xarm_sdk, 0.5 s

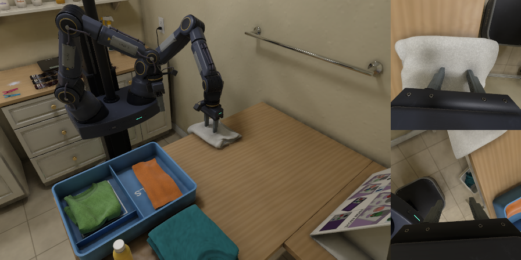R 357 105 122, 21 0 -98, 92 -34 19, 60. L 520 270 27, 0 0 -100, -100 0 0, 50. Base. Camera 1236 -355 733, -64 47 -61, 60 80 0
right.set_servo_cartesian([356.5, 105.2, 122.1, 168.8, -4.0, 70.2])
right.set_gripper_position(466)
left.set_servo_cartesian([520.1, 269.7, 26.6, -179.9, -0.1, -90.1])
left.set_gripper_position(387)
base.move(0.0, 0.0, 0.0)

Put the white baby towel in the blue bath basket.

right.set_servo_cartesian([359.6, 108.3, 112.9, 162.7, -5.8, 73.4])
right.set_gripper_position(489)
left.set_servo_cartesian([517.9, 270.6, 39.3, -178.2, -0.3, -90.4])
left.set_gripper_position(388)
base.move(-0.1, -0.1, 0.0)
